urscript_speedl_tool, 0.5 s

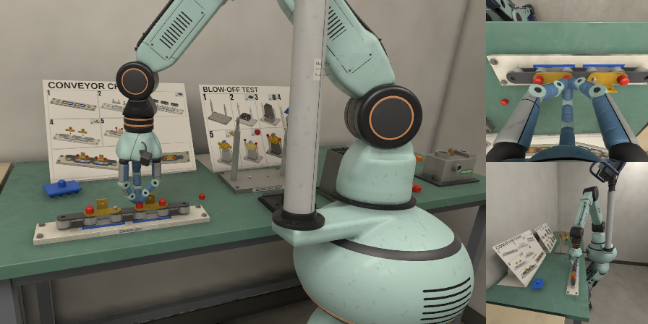R -205 327 713, -1 100 -1, -99 -1 11, 0, tips 0 -5 147, 6 5 147, -6 5 147. Base. Camera 394, 2 31 95, 100 -7 0

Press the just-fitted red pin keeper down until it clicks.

speedl(in_tool([0.000, 0.000, -0.017, 0.00, 0.00, 0.00]), a=5)
rq_move(212)
set_thumb([0.000, -0.042, 0.007])
set_index([0.040, 0.023, 0.009])
set_middle([-0.037, 0.020, 0.009])
set_base([0.000, 0.000, 0.000])
